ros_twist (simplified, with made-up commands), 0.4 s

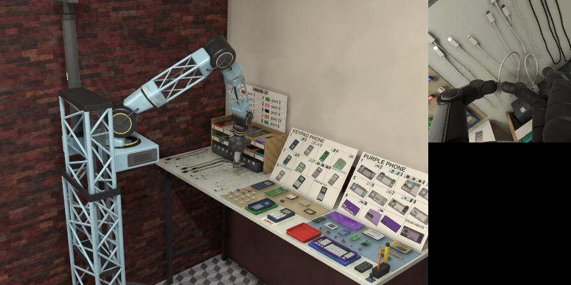R 703 21 84, 2 20 -98, 58 79 18, 7, tips 0 -18 159, 30 96 175, 0 13 161, -30 97 175. Camera -784 -1840 1063, 55 76 -34, 81 -58 1

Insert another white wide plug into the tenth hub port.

twist: {linear: {x: 0.132, y: -0.001, z: -0.092}, angular: {x: -0.37, y: -0.48, z: 1.42}}
gripper: {position: 0.000}
thumb: {thumb_x: 0.000, thumb_y: 0.000, thumb_z: 0.000}
index: {index_x: 0.000, index_y: 0.000, index_z: 0.000}
middle: {middle_x: 0.000, middle_y: 0.000, middle_z: 0.000}
ring: {ring_x: 0.000, ring_y: 0.000, ring_z: 0.000}
